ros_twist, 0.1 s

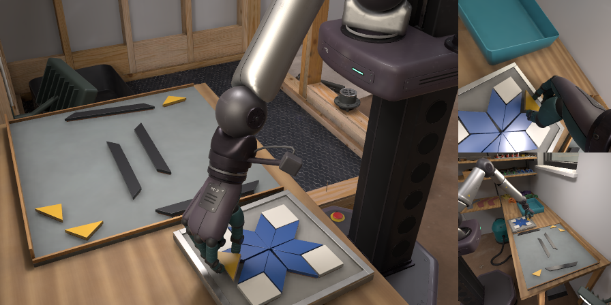R 557 325 48, -21 -3 -98, 87 45 -20, 13, tips 15 27 124, 15 67 125, 7 43 68, -10 41 60, -22 40 54. Base. Camera 794 858 650, -34 -75 -57, -91 41 0

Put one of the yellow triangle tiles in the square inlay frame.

twist: {linear: {x: -0.014, y: -0.002, z: -0.013}, angular: {x: 0.00, y: 0.00, z: 0.00}}
gripper: {position: 0.000}
thumb: {thumb_x: 0.000, thumb_y: 0.000, thumb_z: 0.000}
index: {index_x: 0.000, index_y: 0.000, index_z: 0.000}
middle: {middle_x: 0.000, middle_y: 0.000, middle_z: 0.000}
ring: {ring_x: 0.000, ring_y: 0.000, ring_z: 0.000}
little: {little_x: 0.000, little_y: 0.000, little_z: 0.000}
cmd_vel: {linear: {x: 0.000, y: 0.000}, angular: {z: 0.00}}
